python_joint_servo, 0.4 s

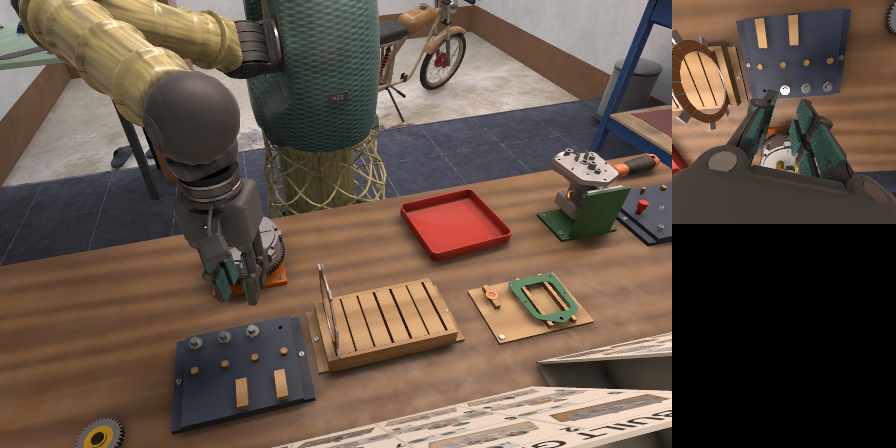R joints 126 39 52 77 -60 -84 -128, 868 -334 117, 0 1 -100, -43 -90 -1, 28. Torso joints 455. Base. Camera 1266 -307 529, -73 19 -65, 29 96 -4
arm.servo_j([2.196, 0.678, 0.901, 1.341, -1.044, -1.460, -2.231])
arm.gripper.move(0.028)
torso.move(0.455)
base.move(0.000, 0.000, 0.000)

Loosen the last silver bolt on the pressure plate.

arm.servo_j([2.302, 0.675, 0.783, 1.433, -0.975, -1.406, -1.419])
